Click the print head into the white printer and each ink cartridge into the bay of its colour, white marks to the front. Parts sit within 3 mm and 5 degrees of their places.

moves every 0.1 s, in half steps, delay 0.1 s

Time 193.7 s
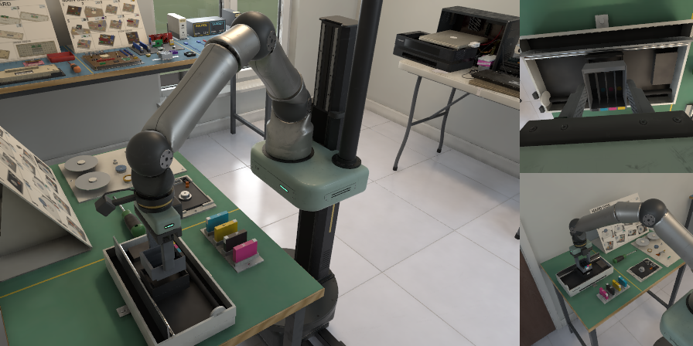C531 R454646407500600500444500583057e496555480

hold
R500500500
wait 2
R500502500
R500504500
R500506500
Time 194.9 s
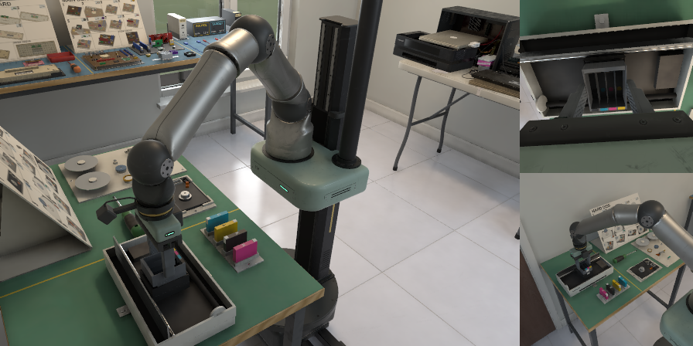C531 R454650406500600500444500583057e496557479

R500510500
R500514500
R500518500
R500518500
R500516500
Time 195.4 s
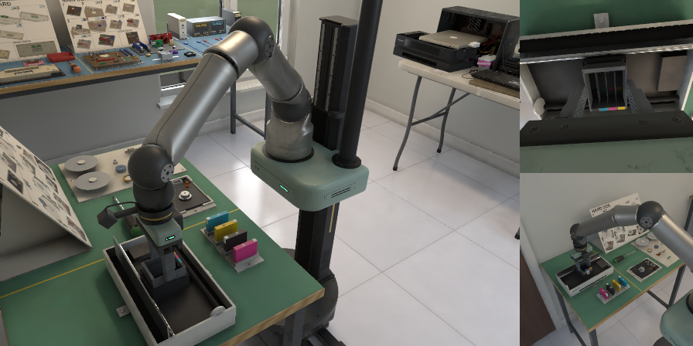C531 R454652406500600500444500583057e495557479

R500520500
R500522500
R500526500
R500530500
R500534500
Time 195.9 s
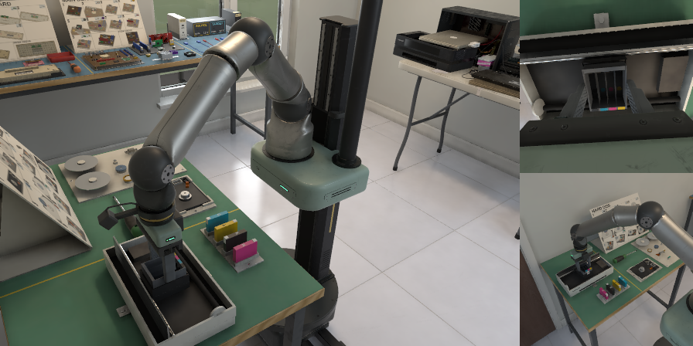C531 R454654406500600500444500583057e495558478

R500530500
hold
R500528500
R500522500
R500518500
R500512500
R500508500
R500502500
R500498500
R500496500
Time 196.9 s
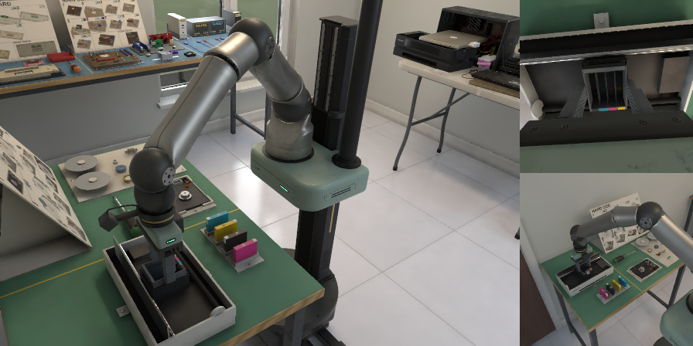C531 R454654406499600500444500583057e496558478

hold
hold
R500500500500500500500
hold
hold
hold
R500500500500500500520
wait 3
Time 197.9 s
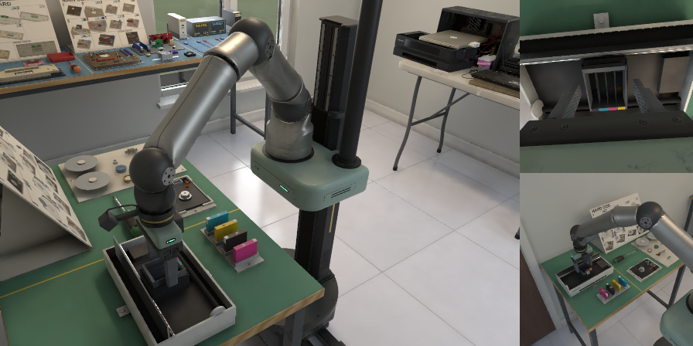C531 R454654406499600500444500583077e496558478

R500498500
R500484500
R501466502500498497500
R517462515499478498500
R536470532500454500500
R552480548500432500500
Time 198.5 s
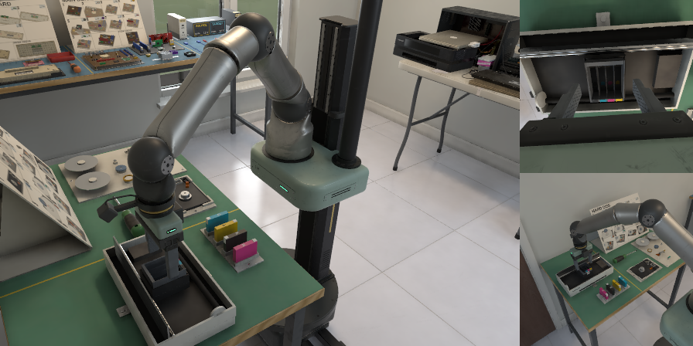C531 R456648408500600500438500579077e496554481

R562492558500416500500
R568500563501410502500
R571506563501410502500
R570512565502410499500
R570518565502410499500
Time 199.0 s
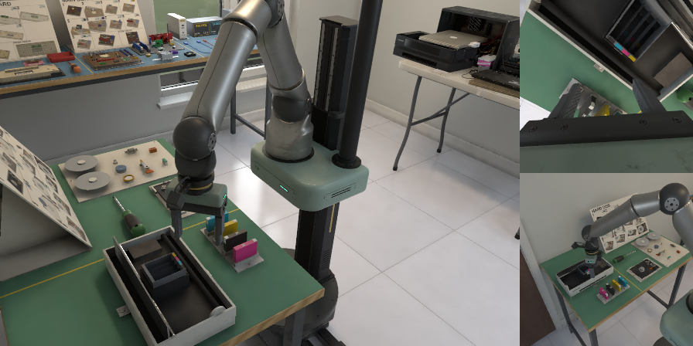C531 R473646423499600499401499513077e501540496

R568528563502416499500
R563536557500426500500
R540540537500454500500
R518542516502482499500
R505538503
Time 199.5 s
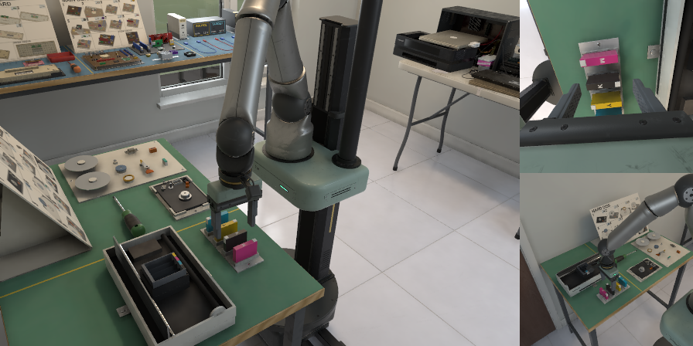C531 R489654439500600499416499446077e504535505

R501526502
R500512500
hold
hold
R499500498500500500460
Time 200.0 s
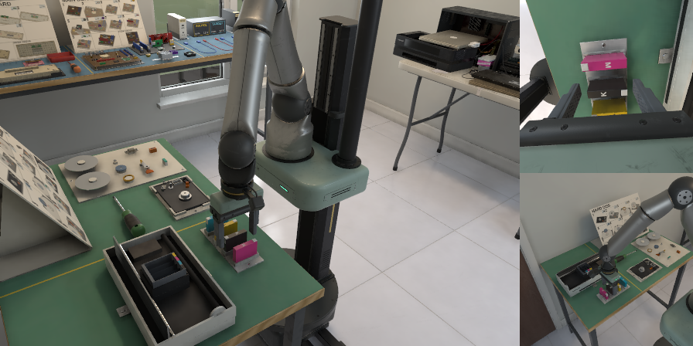C531 R490660439500600500417500444077e502537501

R499500498500500500460
R500500500500500500460
R500500500500500500490
R500498500500500500490
R500484500500500500490
R500464500
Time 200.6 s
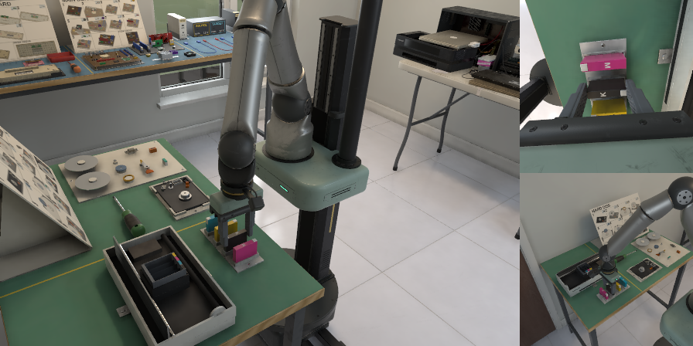C531 R490660439500600500417500444056e502537501

R500440500
R499424498500504500500
R488432489500532500500
R477450478500562500500
R472466468500580500500
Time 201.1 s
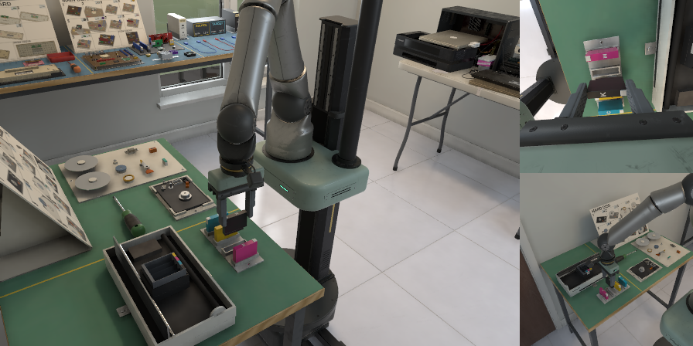C531 R488643437500600500409500460056e507532509

R470474465500590500500
R467482465500592500500
R467484465500592500500
R467486465500592500500
R467490465500594500500
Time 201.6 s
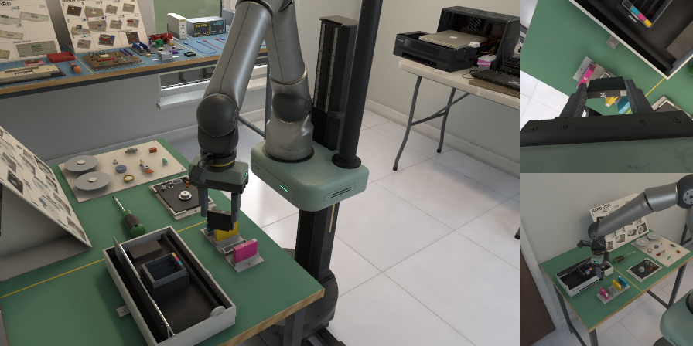C531 R479637428500600500410500543056e507535502

R467492465500594500500
R468492464500592500500
R468492464500592500500
R467494465498592501500
R466496463498594501500
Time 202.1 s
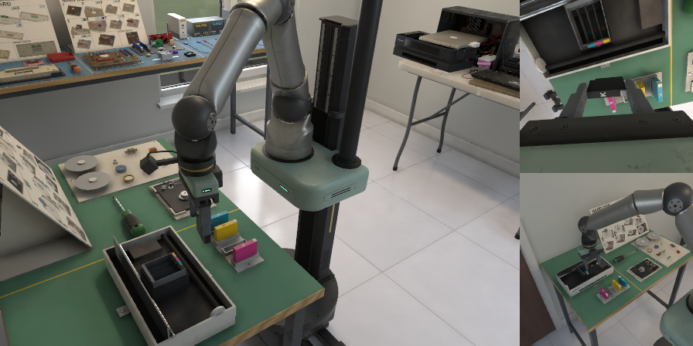C531 R471635419501600500469500595056e506540494

R466498463500594500500
R466500463500592500500
R466502463500592500500
R466510463500588500500
R468516464500578500500
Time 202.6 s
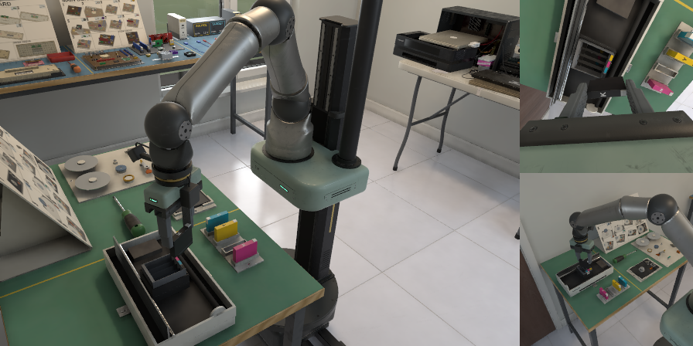C531 R462634409500600500555500584056e506549483

R478524476500550500500
R490530490498520501500
R496526498
R499518498
R500510500
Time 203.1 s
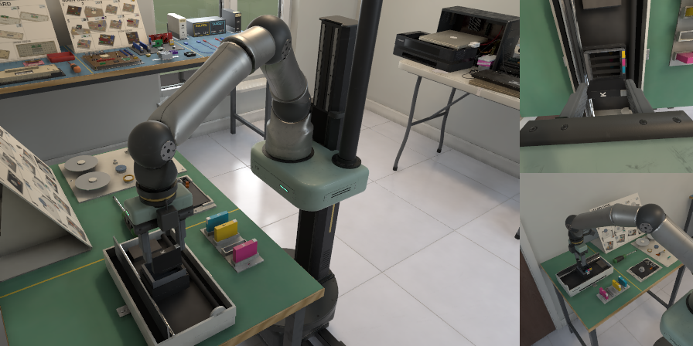C531 R457640404500600500583500556056e504556476

hold
hold
R500500500
hold
R500502500500502500500
R500506500
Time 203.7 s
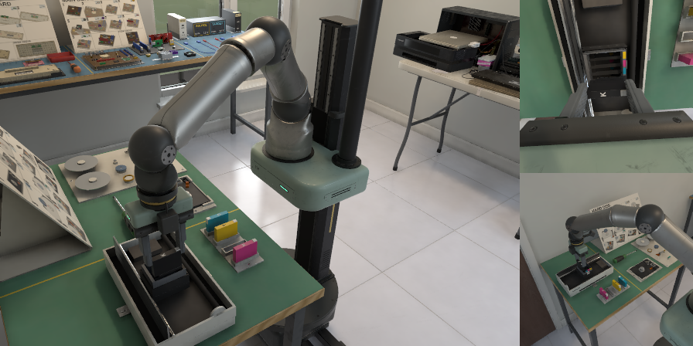C531 R457642403500600500583500556056e504556476

R500508500
R500510500
R500510500
R500510500
R500510500
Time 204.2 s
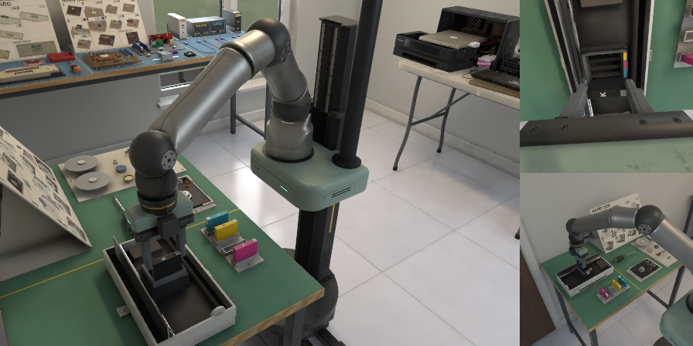C531 R457644404500600500583500556056e504557475

R500512500
R500514500
R500514500
R500514500
R500518500
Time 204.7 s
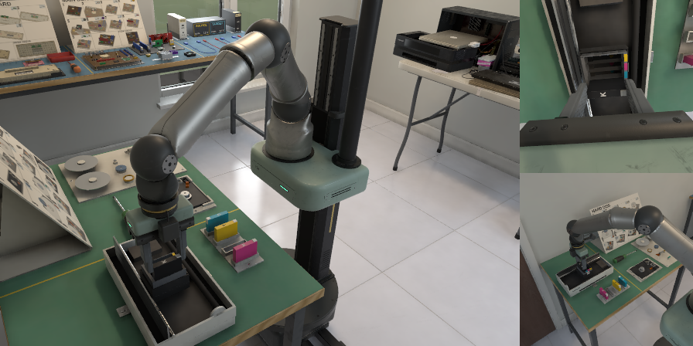C531 R457646404500600499583500556056e504558475

R500522500
R500524500
R500526500
R500522500
R500526500
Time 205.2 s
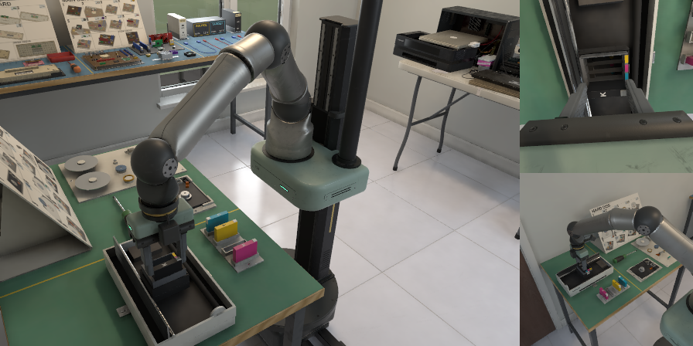C531 R457648404500600499583500556056e504558474

R500530500
R500528500503500500500
hold
R500518500
R500512500
R500508500
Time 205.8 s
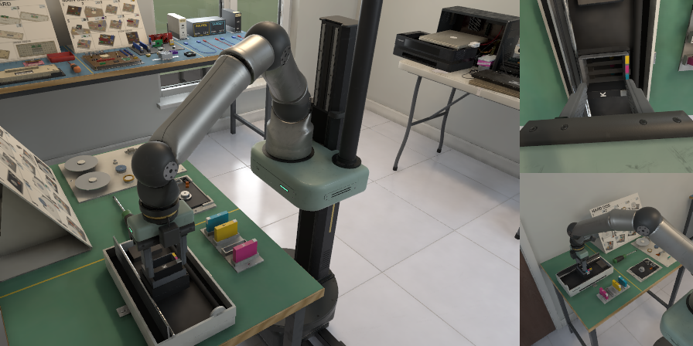C531 R457649404500600499583500556056e504559474

R500504500
R500498500
hold
hold
R500498500502500499521
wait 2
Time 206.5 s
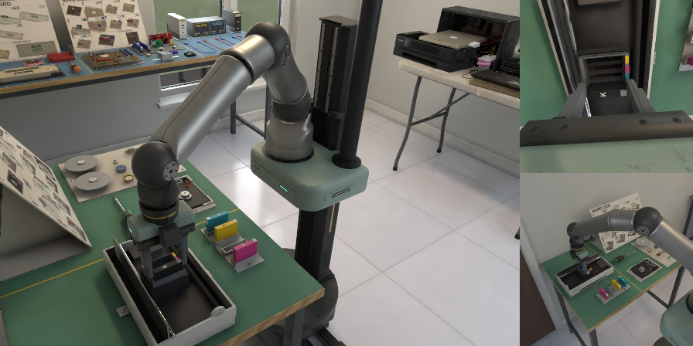C531 R457649404500600500583500556074e504559474

R500500500500500500500
R500492500
R500476500
R503466510
R511466527
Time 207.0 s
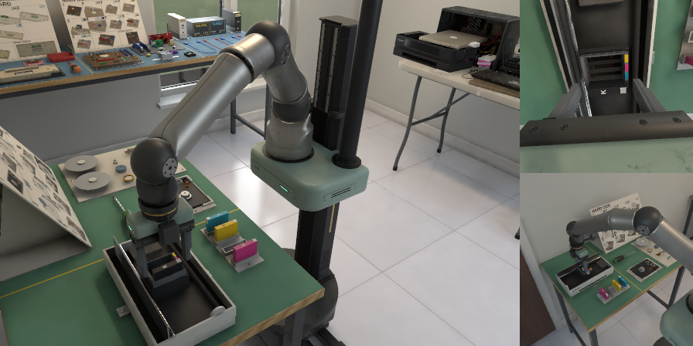C531 R457646404500600500583500556077e504558475

R520474551
R532484575
R537494588
R538502592
R535510592
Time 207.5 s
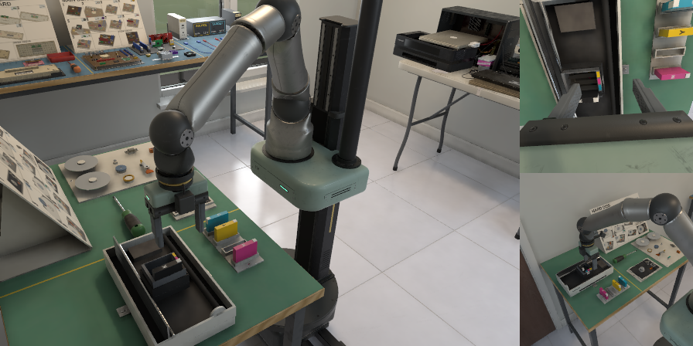C531 R463641419500600500583500556077e510544487

R538514592
R537520591
R536526589
R533536583
R530546573
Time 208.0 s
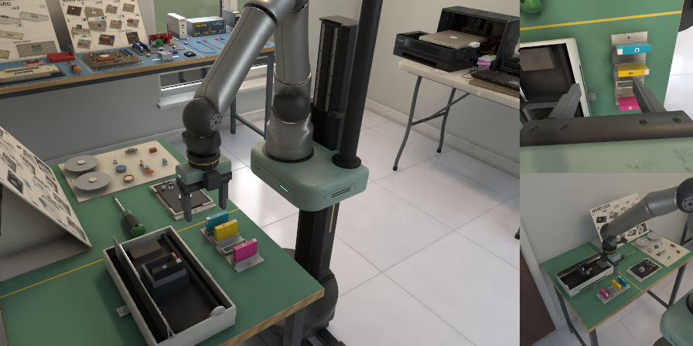C531 R473645445500600500583500556077e516533504

R521550552
R511548527
R503542507
R500530500
R498516501
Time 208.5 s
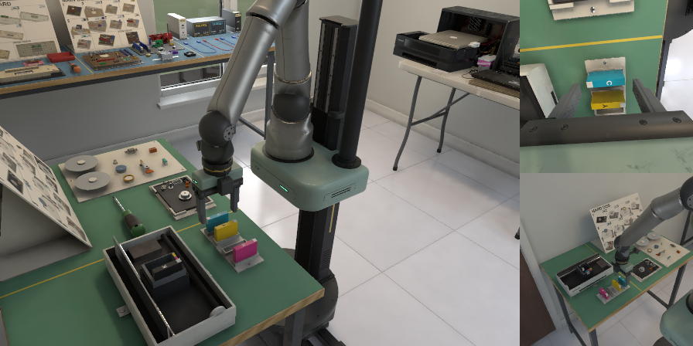C531 R478658457500600500583500556077e516532505

R500506500
hold
hold
hold
R500500500500500500460
R500500500500500500460
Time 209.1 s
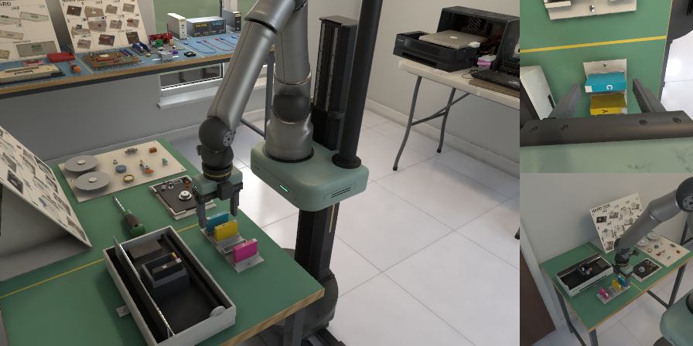C531 R478660457500600500583500556077e515533503

R500500500500500500460
R500500500500500500490
R500490500500500500490
R500474500500500500490
R500452500
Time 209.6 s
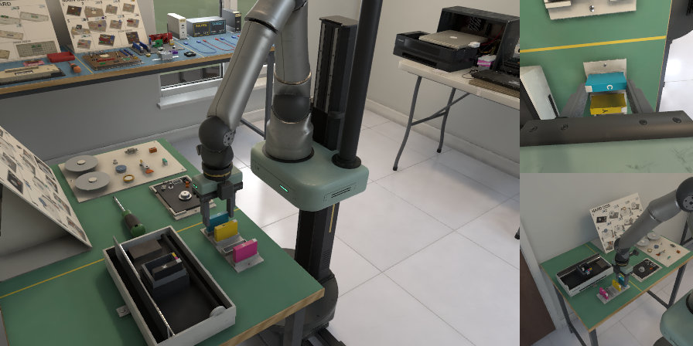C531 R478660457500600500583500556056e515533504

R500430500
R495424491500484500500
R488434476500454500500
R483450463500430500500
R478464456500418500500
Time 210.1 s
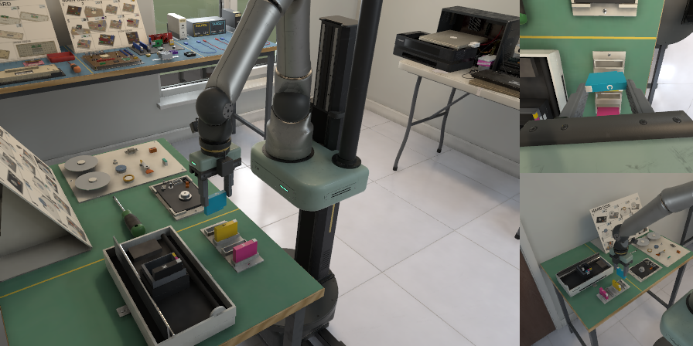C531 R477642454500600500573500569056e518528513

R477474455500412500500
R478480453500410500500
R480482452500410500500e485516471
R477486452500412500500
R477488452500412500500
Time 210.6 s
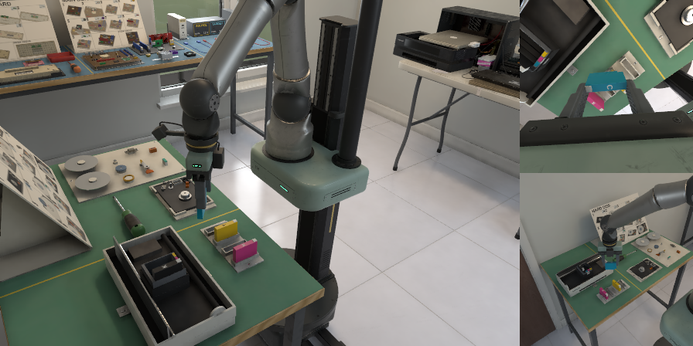C531 R471635442500600500498500600056e513531508

R475490453500410500500
R478492453500410500500
R478492453498410501500
R477494452498410501500
R477496452499410498500
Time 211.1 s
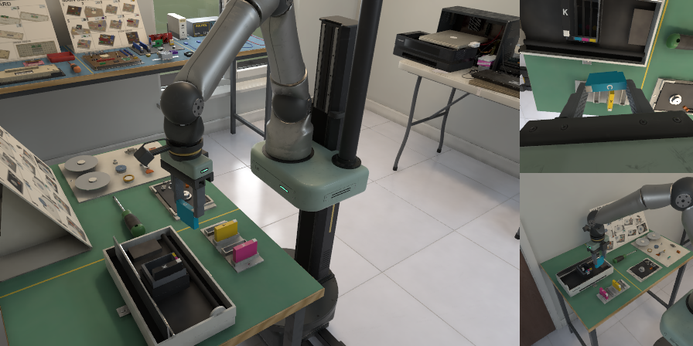C531 R464632427500600500418500557056e503538499

R477498452500410500500
R477498452498412501500
R477502449500412500500
R474506449500412500500
R478516453500424500500
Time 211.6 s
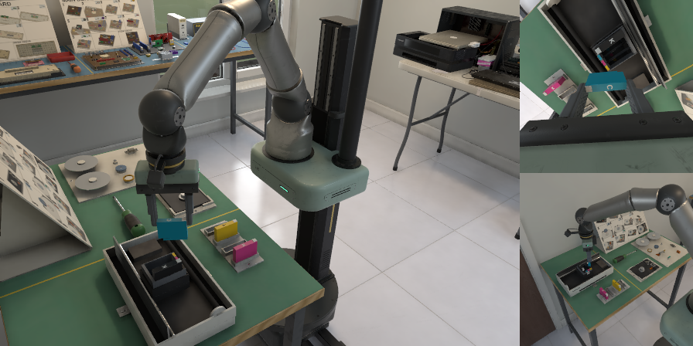C531 R458631415500600500401500484056e495545493

R485528466498448501500
R492536478498472501500
R498536488
R501530494500498500500
R502520499
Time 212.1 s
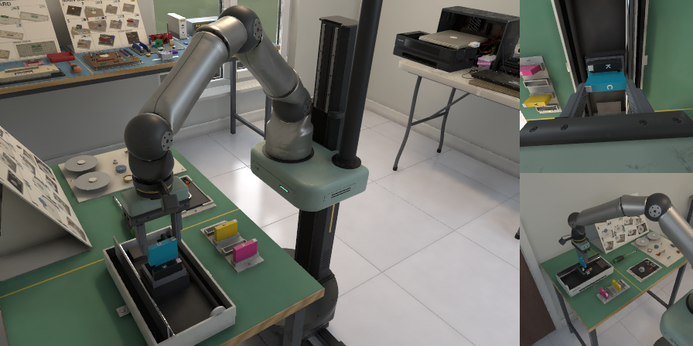C531 R455639406500600500417500444056e489554486

R503512500
hold
hold
hold
R498500501
R498502501
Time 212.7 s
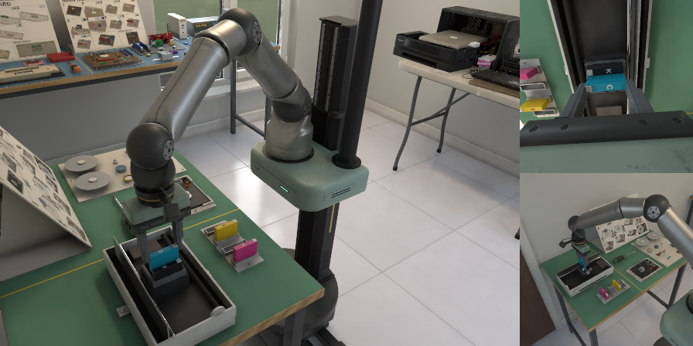C531 R455642406500600500417500444056e488555485

R498504501
R498508501
R500510500
R500512500
R500512500
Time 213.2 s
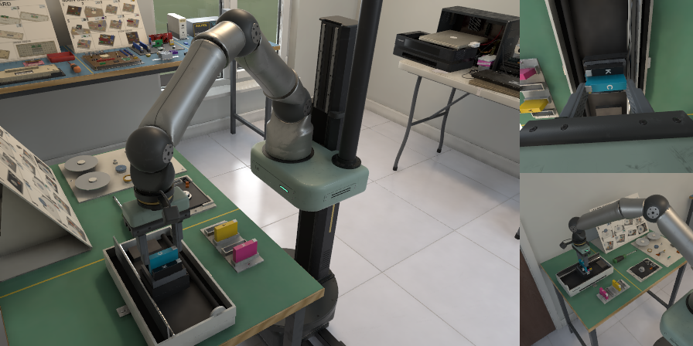C531 R455644406500600500417500444056e488555485

R500510500
R500512500
R500516500
R500514500
R500514500
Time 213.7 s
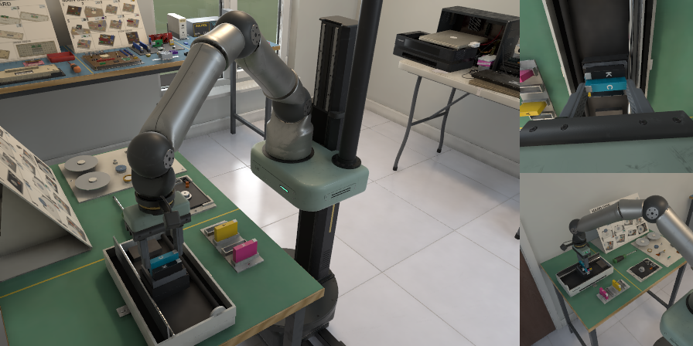C531 R455646406500600500417500444056e488556485

R500520500
R500522500
R500524500
R500522500
R500524500
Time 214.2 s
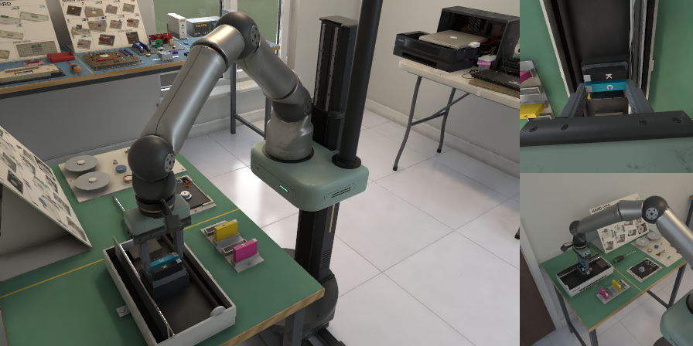C531 R455648406500600499417500444056e487556484

R499528498
R499528498
hold
R500520500
R500514500
R498510501
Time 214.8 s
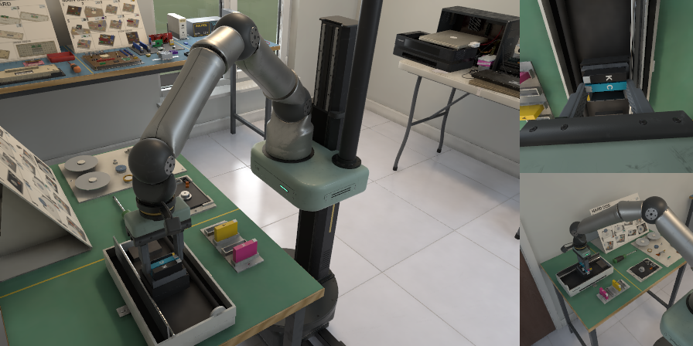C531 R455649406500600500417500444056e487557484

R498504501
R500500500
R500498500
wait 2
R498498501500500500521
hold
R500498500
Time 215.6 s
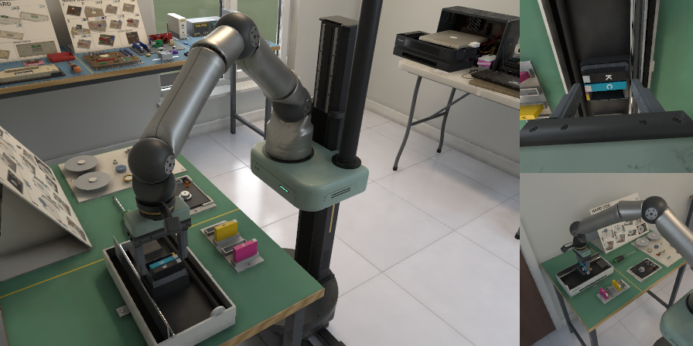C531 R455649407500600499417500444077e487557484

hold
R502498499
R500484500
R504468502
R517462512
